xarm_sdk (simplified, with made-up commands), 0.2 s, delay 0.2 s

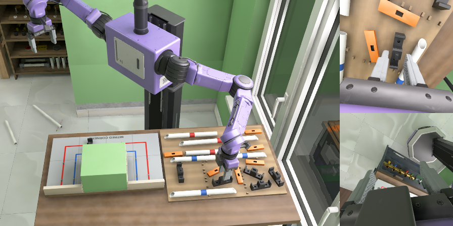R 384 -289 332, 0 0 -100, -100 0 0, 94. L 210 648 72, 0 0 -100, 49 87 0, 33. Base. Camera 1127 1106 1349, -55 -47 -69, -67 74 4
right.set_servo_cartesian([383.9, -289.1, 332.5, -179.9, -0.1, -89.9])
right.set_gripper_position(850)
left.set_servo_cartesian([210.2, 648.0, 72.3, 179.9, 0.1, 150.5])
left.set_gripper_position(296)
base.move(0.0, 0.0, 0.0)

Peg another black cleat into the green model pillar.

right.set_servo_cartesian([384.0, -289.2, 332.4, -179.9, -0.1, -89.9])
left.set_servo_cartesian([212.9, 647.8, 35.2, 180.0, 0.2, 150.0])
